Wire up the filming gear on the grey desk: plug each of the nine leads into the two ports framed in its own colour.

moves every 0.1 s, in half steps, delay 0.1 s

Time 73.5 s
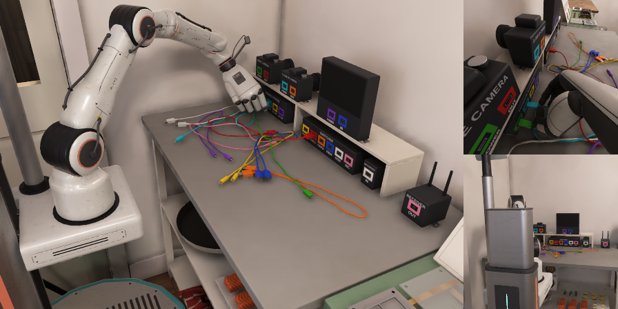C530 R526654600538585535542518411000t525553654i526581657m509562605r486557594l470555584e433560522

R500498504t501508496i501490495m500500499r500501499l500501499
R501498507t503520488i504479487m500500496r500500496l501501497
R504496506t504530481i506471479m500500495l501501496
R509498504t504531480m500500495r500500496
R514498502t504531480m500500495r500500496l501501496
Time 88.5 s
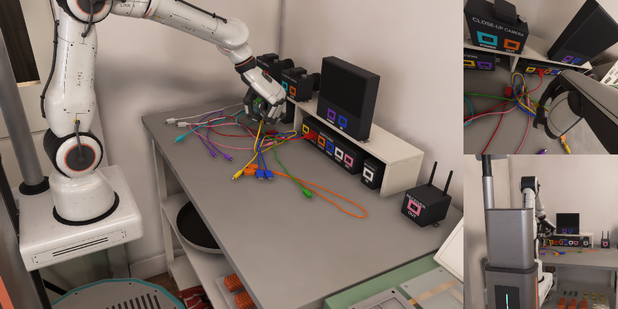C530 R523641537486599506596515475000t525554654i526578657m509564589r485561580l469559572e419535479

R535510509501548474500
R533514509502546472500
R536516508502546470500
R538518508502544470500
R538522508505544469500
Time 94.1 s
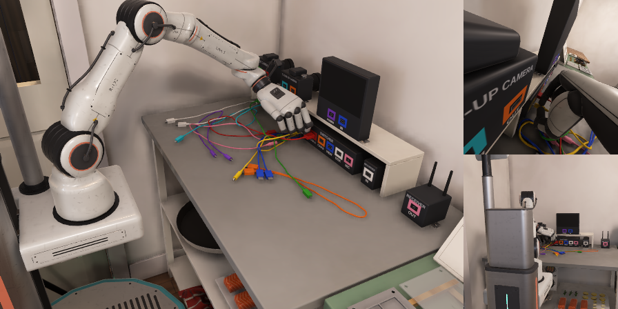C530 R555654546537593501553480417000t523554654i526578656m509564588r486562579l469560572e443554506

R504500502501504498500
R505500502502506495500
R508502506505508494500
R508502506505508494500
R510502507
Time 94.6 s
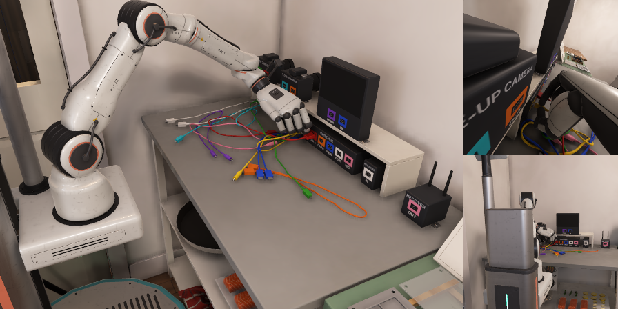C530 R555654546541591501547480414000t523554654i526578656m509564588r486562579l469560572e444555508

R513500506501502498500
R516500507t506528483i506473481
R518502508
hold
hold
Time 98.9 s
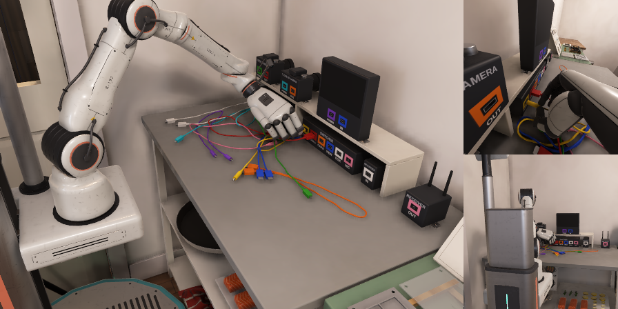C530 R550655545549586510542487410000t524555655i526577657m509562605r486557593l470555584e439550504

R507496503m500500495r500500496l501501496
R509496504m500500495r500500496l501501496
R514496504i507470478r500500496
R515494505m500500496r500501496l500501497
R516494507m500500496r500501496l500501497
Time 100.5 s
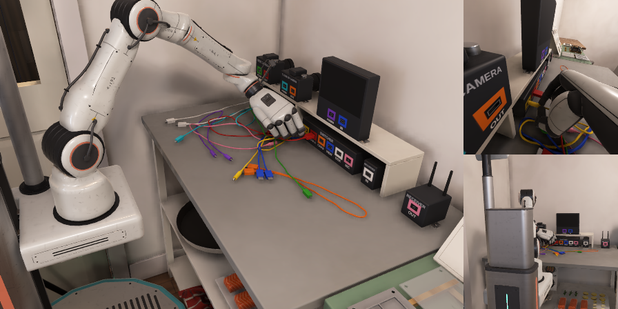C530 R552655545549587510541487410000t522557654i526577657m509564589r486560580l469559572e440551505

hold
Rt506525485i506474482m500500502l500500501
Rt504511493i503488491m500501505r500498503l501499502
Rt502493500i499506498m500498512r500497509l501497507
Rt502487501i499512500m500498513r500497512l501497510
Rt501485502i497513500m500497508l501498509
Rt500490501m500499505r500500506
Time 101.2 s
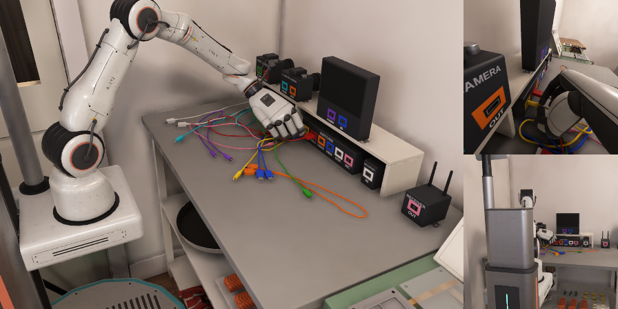C530 R552655545549587510542487410000t524552654i526582655m509562600r486557588l469556579e440551505

Rt500497500i500502500m499500503
Rt500501500i500499500l500500501
R495490496500498500500
R487476494500494500500
R480464486500486500500
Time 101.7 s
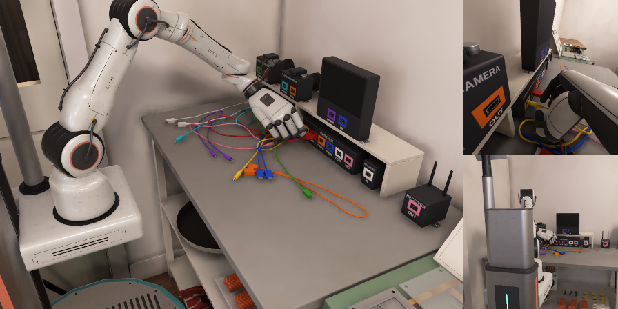C530 R551655545549586511542487410010t524544655i525590657m508561605r486557594l470556584e439550504

R474462480500476500500
R474466475497464501500
R478474477495454502500
R482482477495448502500
R483486479496446500500
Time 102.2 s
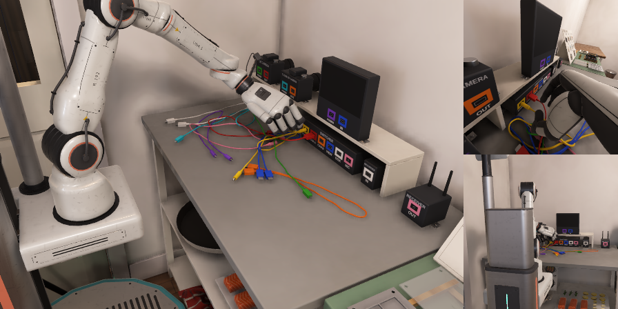C530 R545647542544587521565485425010t524544655i525590657m508561605r486557594l469556584e428540491

R483486479496446500500
R485486480495446502500
R485486480495446502500
R485488480495448502500
R485488480497448503500
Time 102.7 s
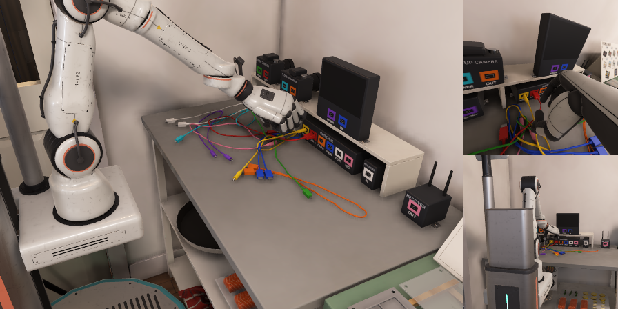C530 R540644538527589536594484469010t524544655i525590657m508561605r486557594l469556584e418534476

R487488481497446503500
R487490481497446501500
R487490481498446499500
R487490481498446499500
R487492481496446500500
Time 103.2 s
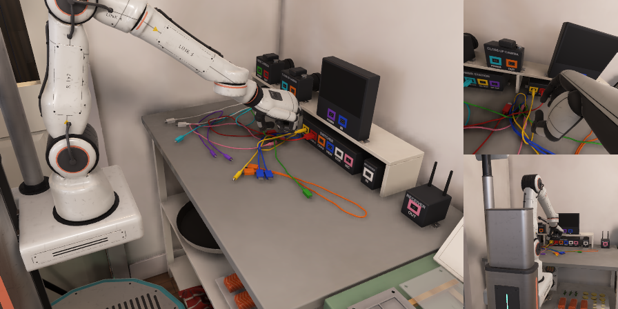C530 R534641533506591540597485519010t524544655i525590657m508561605r486557594l469556584e416533471

R487492481496446500500
R487492481496446500500
R487494481495446502500
R485496480494446504500
R484496482494446504500
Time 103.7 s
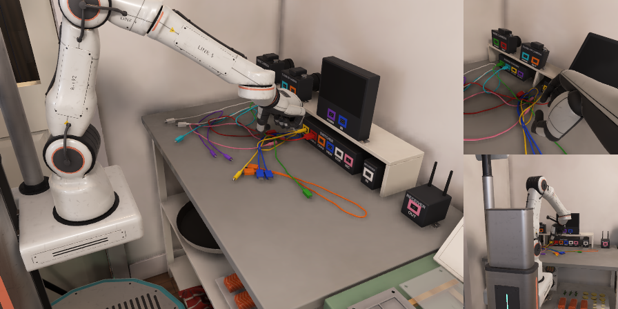C530 R529640528487593534575487565010t524544655i525590657m508561605r486557594l469556584e426535469

R483498484495446502500
R482498481493444501500
R482498481492446503500
R481500483494446504500
R479502484494446504500
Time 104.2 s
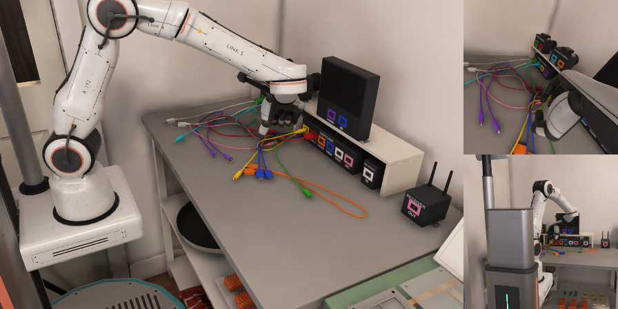C530 R523639522472595516534494594010t524544655i525590657m508561605r486557594l469556584e439541470

R478504481493446506500
R478504481493446506500
R477506483493446506500
R474506484491446505500
R475510482492446507500
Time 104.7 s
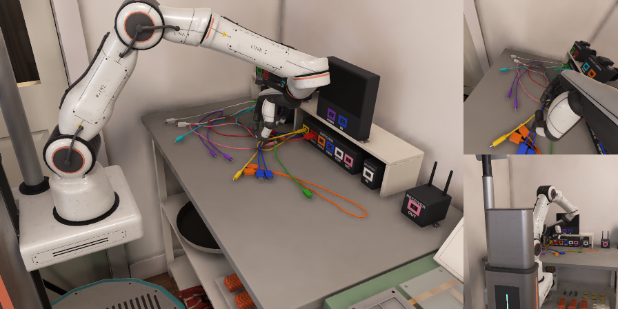C530 R516640516467594494483500599010t524544655i525590657m508561605r486557594l469556584e451547473

R473512481492446507500
R473516481492448507500
R473518481491446509500
R472526479492446512500
R470538473492450514500
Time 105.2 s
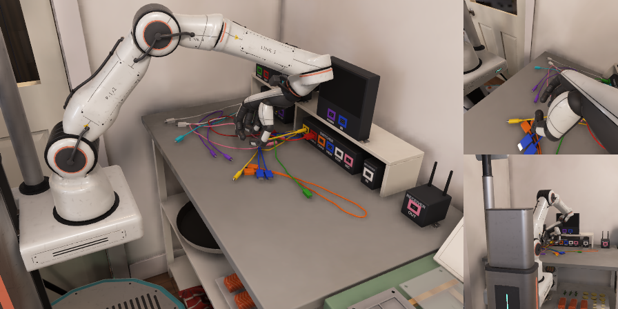C530 R509643509470591472437504578010t524544655i525590657m508561605r486557594l469556584e457553480

R473548472492462514500
R481550478494480508500
R490540484498492505500
R494518493
hold
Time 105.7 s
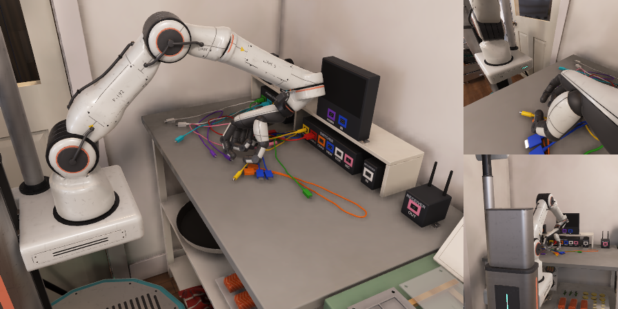C530 R503655501472586458417500556010t524544655i525590657m508561605r486557594l469556584e461558485

R500496500501500498500
hold
R498498499
R494504484503502497500
R489510457510504492500t501507497i501493497m500501499r500500498l501500499
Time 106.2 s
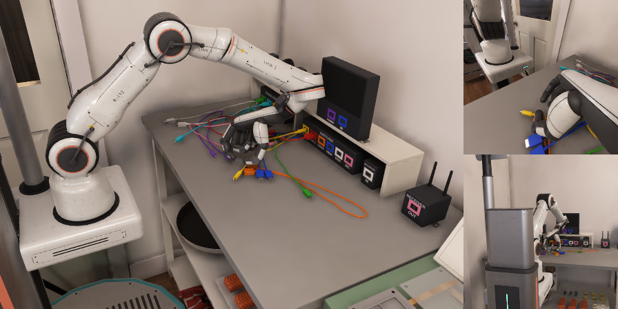C530 R503655501472587459417500556010t524544655i525590657m508561605r486557594l469556584e461558485

R486514443513506491500t500502500i500498500m500501501r499500500l501500500
R487516450512504492500t501506498i501494498m500501500r500500499
R491516467507502494500t501515494i502486494m500500497r500501497l500500497
R493516481t500500499i500498500m500500501r501500500l500500501
R499510497t500507497i501492497m500500498r500500498l500500498
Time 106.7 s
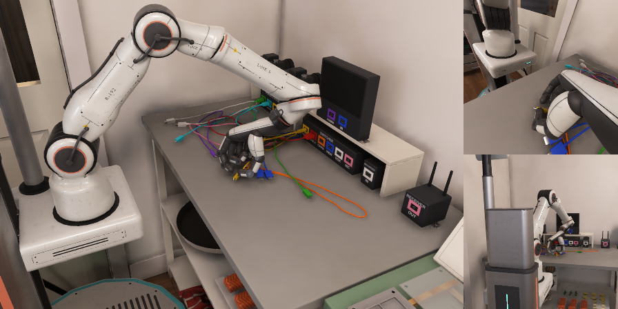C530 R501660491476592467419500559000t525552652i526582654m509562604r486557593l470556584e456552478

R507504510t499490504i499508504m500500503r500500502l500500502
R511502520t498491506
R512502523t497488507i498507504
R508504517t499495503i499503502
R500506504t500500499
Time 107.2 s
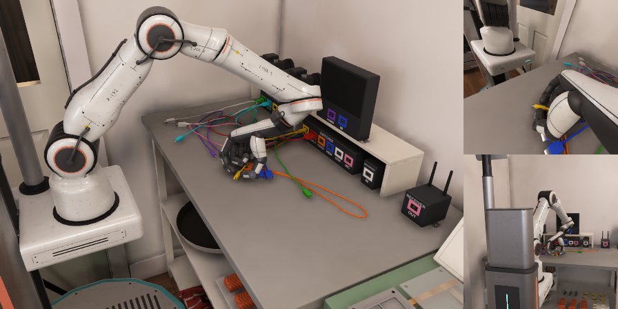C530 R503661493477592467419500559005t524547655i526585656m509562605r486557593l469556584e458554479

R497504497i500500499
Rt500502499
Rt500502500
R498500499
hold
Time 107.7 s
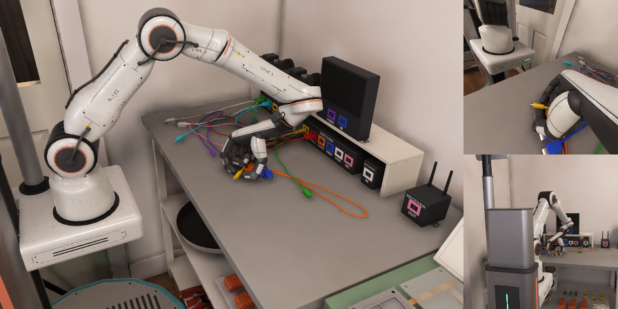C530 R503662494477592467419501559005t525547655i525586656m509562605r486557593l469556584e459555479

hold
R498502499
R498506499
R498506499t499500500
Ri500500501
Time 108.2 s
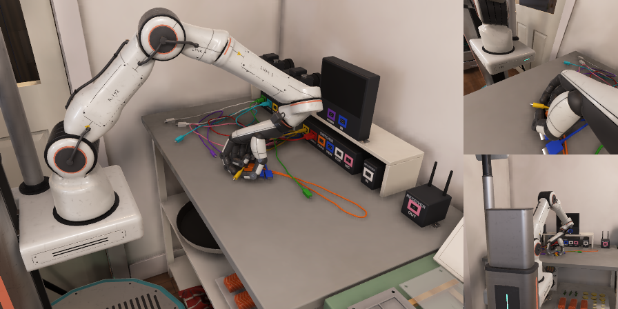C530 R503663494477592467419501559004t525548654i525586656m509562605r486557593l469556584e459555479

Rt499501500i500499500m500500499
Rt500505498i501495498m500500496r500500496l501500497
Rt500507497i501493497m500499495l501501496
Rt500509497i501491497m500500495r500500496
Rt500509497i501492497m500500495r500500496l501501496
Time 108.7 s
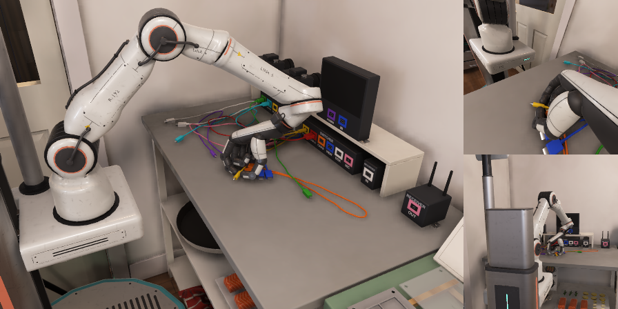C530 R503663494477592467419501559000t526552652i526581654m509561601r486557590l470556581e459555479

Rm500500495r500500496
Rt500509497i501492497m500500496r500501496l501501497
R498502499m500500496r500501496l500501497
Rt500509497m500500496r499501496l500501497
Rm500500496r499501496l500501497
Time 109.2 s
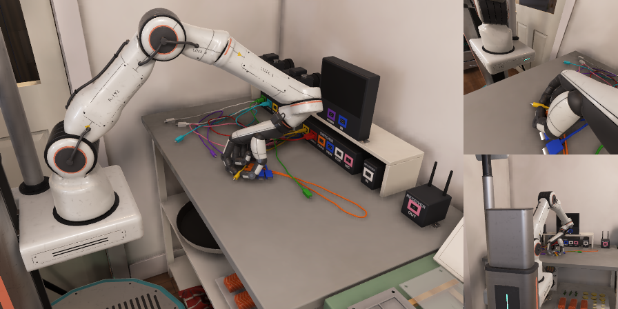C530 R503663494477592467419501559000t526553653i526580655m509561594r486558584l470558576e459555479

R498498499t500510497i501491497m500501497r499501497l500501497
R498492499
R498482499i502490496m500502498r500502498l500501498
R498474499t501508497i502492497m500502498
R498470499t500504498i501496498
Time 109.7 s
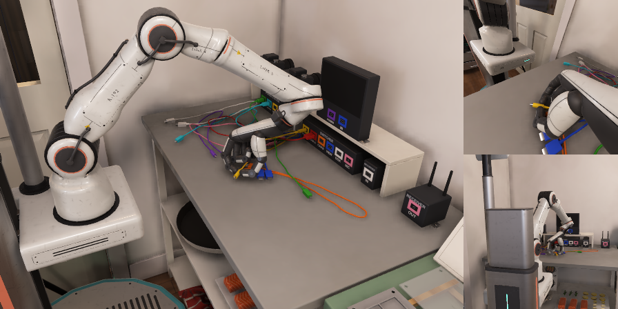C530 R503661494477592467419501559000t525554654i526580656m509563590r486560580l469560572e459555479

R498466499r499501499
R498468499
hold
Rr500501500
hold
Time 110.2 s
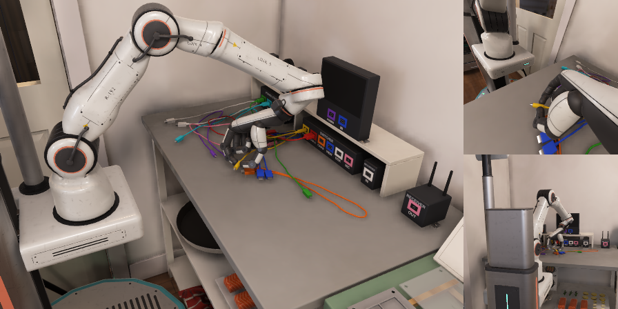C530 R503654494477592467419501559000t524553654i526581656m509564589r485561579l469560572e456552479

hold
R497480507503518499500t501506498i501494498m500500501l501499501
R494464519505536498500t502511495i502490495m500499502r500500501
R493464525507546499500t502515493i502486493m500499501
R495474531506552501500t502518491i503483491
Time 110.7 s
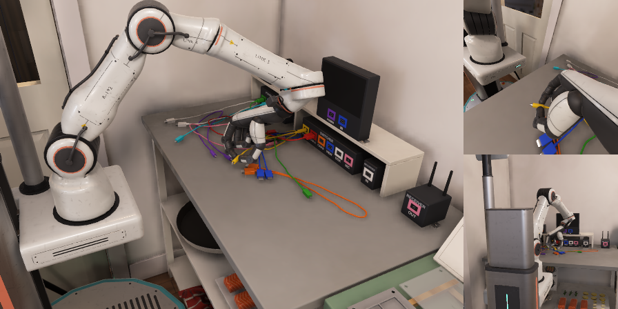C530 R502650497473593474431500572000t525554654i526580656m509564590r486561580l469559573e454550477

R494482537506554501500t503520489i504481488r500500499
R493484541507554503500t504523487i505478487m500501499
R493486541507554503500t504526485i505476485l500500499
R494488541507556503500t504528483i506474483
R494488543507554503500
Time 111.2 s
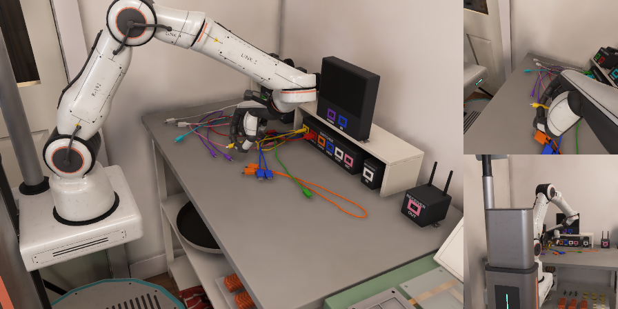C530 R500645509462592495474495597000t525554654i526580656m509564589r486561580l469559572e446545471

R493490545509554504500
R492494547508554506500
R494494548508554506500
R494496548506554505500
R494496548506554505500
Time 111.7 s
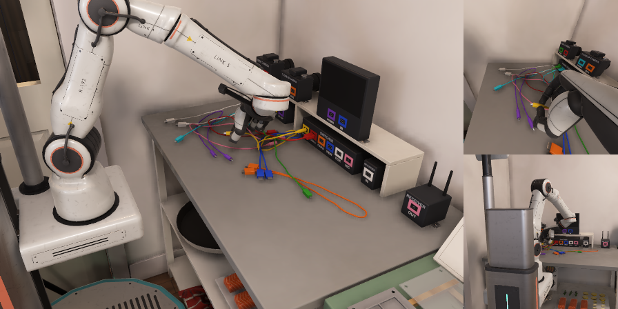C530 R499643524460589521526489596000t525554654i526580655m509564589r486561579l469559572e434538469

R496498549508554506500
R497498549507556508500
R496500547506554507500
R496502547506554507500
R498504548506554507500
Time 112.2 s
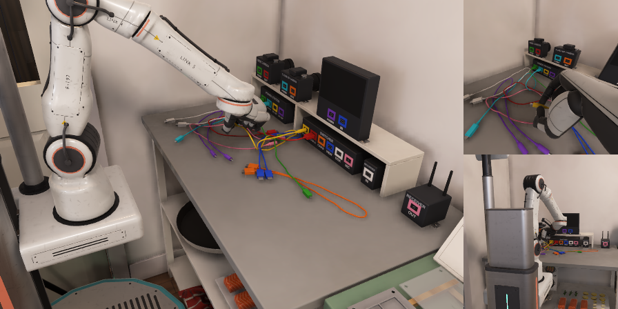C530 R499643538470585543570489571000t525554654i526580655m509564589r486561579l469559572e418533469

R500504548505554509500
R501502547505554509500
R504502546504554511500
R504504546499554513500
R505502546496554514500
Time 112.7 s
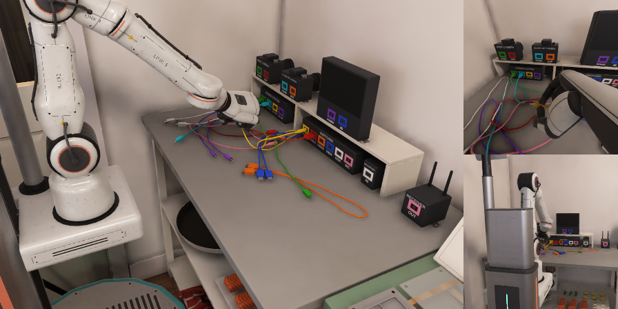C530 R501644552487581558596496527000t525554654i526580655m509564589r486561579l469559572e406532468

R505502546494552513500
R507502547494554513500
R510502546495554511500
R512502545498552510500
R514504546497552512500
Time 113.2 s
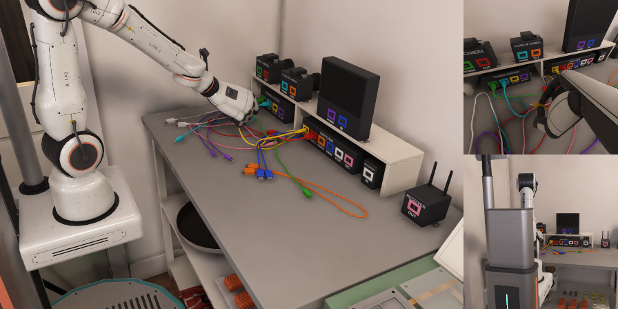C530 R505646564506583556597508477000t525554654i526580655m509564589r486561579l469559572e407532472

R515508544497552516500
R517508545498552519500
R520508544498550519500
R524508544498548519500
R529510544500548520500t505529483i506473483
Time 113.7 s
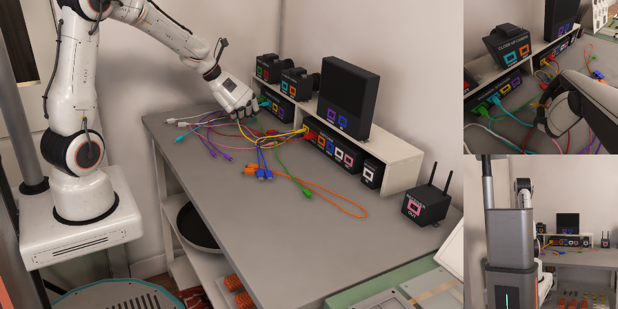C530 R510648575519586548572521434000t524554654i526580655m509564589r486561579l469559572e417536489

R533512543500550520500
R537514543500548520500
R545514542502534516500
R551516538502522510500
R545512527503512503500
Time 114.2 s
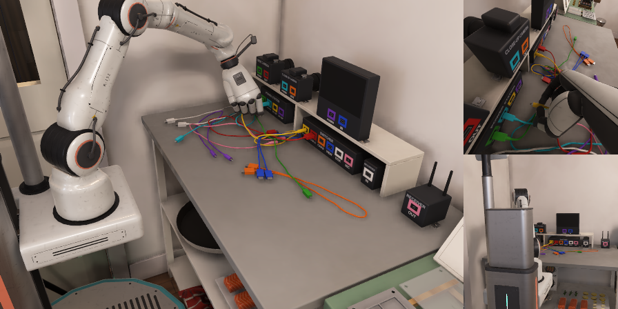C530 R521652587522590539535530411000t525555654i526580656m509564589r486561579l469559572e432550510

R534506518502504501500
R518498508
R504498500501500498500t504526485i505476485m500500499r499501499l500501500
R499498497t503522488i504479488m500501497r499501497l500501498
Rt502518491i503483491m500501496l500501498
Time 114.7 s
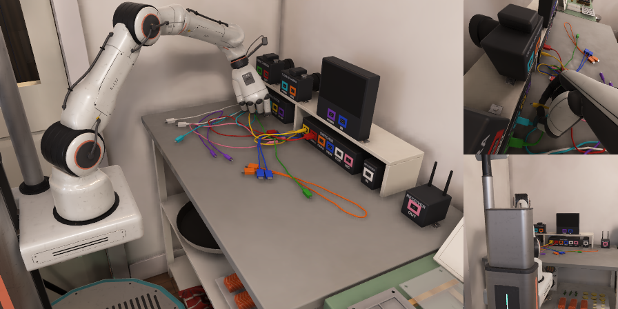C530 R527654591522590538531530410000t525555654i526580656m509564589r486561579l468560572e438557516

R501498498501500498500t502514493i502487493m500501498r500501498
R503498499503502493500m500500501r500501500l501500500
R505498502508504488500
R505498504508504486500m500499502r500500501l501499502
R505498502508504486500
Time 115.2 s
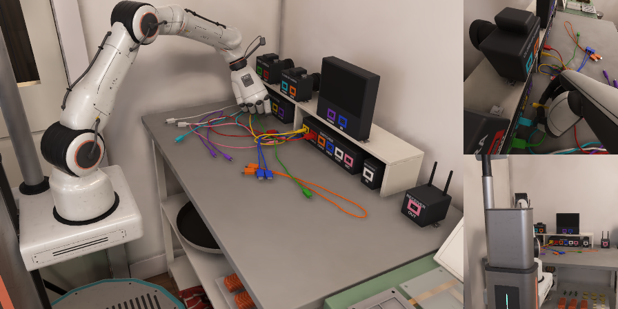C530 R528654592529587540532531410000t524554654i526580656m509565587r486562578l468560570e437556516

R509498504
R512498503
R512498503m500500501
R506498501
R506496501501500498500
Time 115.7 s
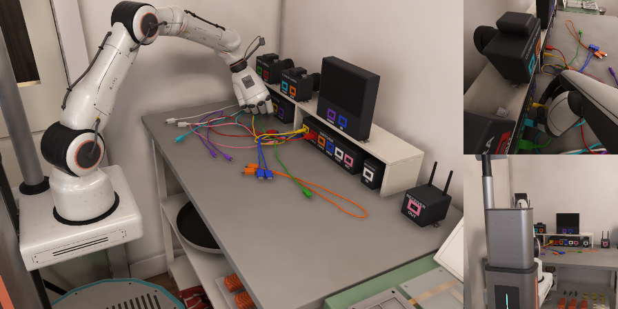C530 R531655593533584542532532411000t524554654i526580656m509564588r486562579l468559572e437557516

R505496502t502515492i503485492r500500501
Rt503518490i504482490
R504496502t503521488i504479488
Rt504524486i505477486
Rt505527485i506474484
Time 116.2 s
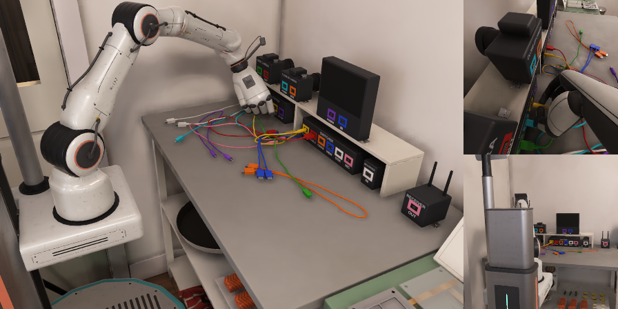C530 R532654594534584542532532411000t524555654i526580656m509564589r486561580l468559572e437557516

Rt506529482i506472481
R504498500501498498500
R506498501502498496500
R510498502502498496500i506472482
R510498502502496496500
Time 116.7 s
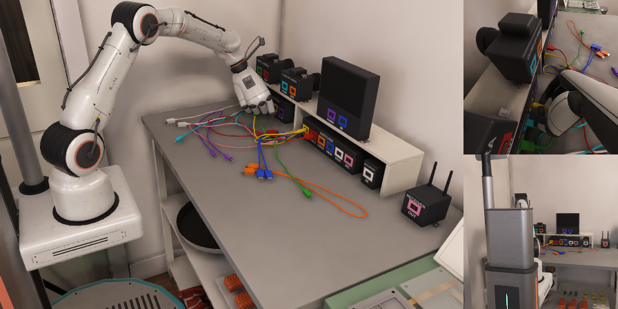C530 R533655594535583543533532411000t524555654i526580656m509564589r486561580l468559572e437557516

R512498503
R514498504
hold
hold
R510498502502500495500
